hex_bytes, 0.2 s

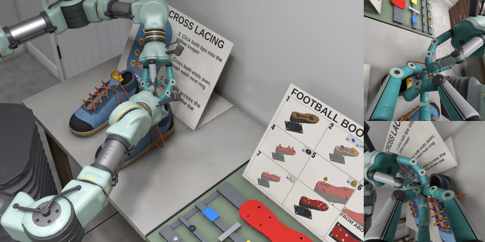R -74 808 910, 17 49 85, -10 87 -48, 0, tips 0 -10 148, 4 2 144, -7 2 145. L -69 810 934, 3 66 -75, -20 -73 -66, 21, tips 0 -28 100, 12 -6 146, -12 -7 147. Base. Camera 1000, 0 70 72, 100 0 0

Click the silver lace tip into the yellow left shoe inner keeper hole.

800800800800800800FFF8008008008008008008008008007FF7A679C802810815DA28007FF80C800800800800800800800800800
